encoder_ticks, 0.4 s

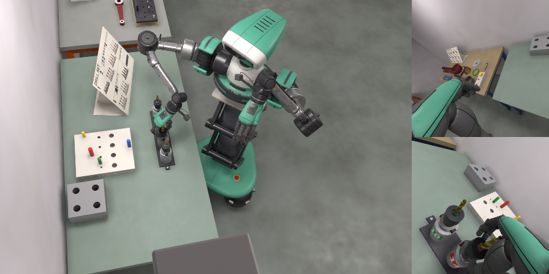R joints 119 70 -124 138 -129 82 -79, 402 -246 139, -2 0 -100, 88 -48 -1, 51, tips 15 14 124, 24 80 125, 6 79 125, -10 40 66, -22 39 60. L joints 119 38 -58 92 81 -115 50, 437 153 539, 0 0 -100, -100 0 0, 96, tips 15 12 123, 21 -106 124, 4 -106 125, -13 -107 122, -28 -104 102. Torso joints 313. Base. Camera 1299 337 1834, -49 -19 -85, -47 88 8
3398,2842,632,3613,584,2980,1146,51,15,14,124,24,80,125,6,79,125,-10,40,66,-22,39,60,3408,2475,1386,3092,2974,741,2617,96,15,12,123,21,-106,124,4,-106,125,-13,-107,122,-28,-104,102,313,0,0,2048

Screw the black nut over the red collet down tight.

3406,3038,629,3600,666,2674,531,51,15,14,124,24,80,125,7,80,125,-10,40,66,-21,39,60,3407,2475,1385,3092,2973,741,2616,96,15,12,123,21,-106,124,4,-106,125,-13,-107,122,-28,-104,102,313,0,0,2048
